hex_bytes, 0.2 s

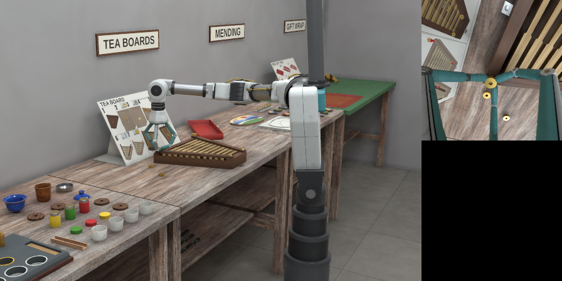R -224 652 2163, 0 100 0, 79 0 -62, 18, tips 0 -17 166, 11 7 166, -10 12 166. Base. Camera 687, 0 26 97, 100 -1 0

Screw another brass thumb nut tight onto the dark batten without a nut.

8008008008027FD782E4F8007A682084C8088227C5859826800800800
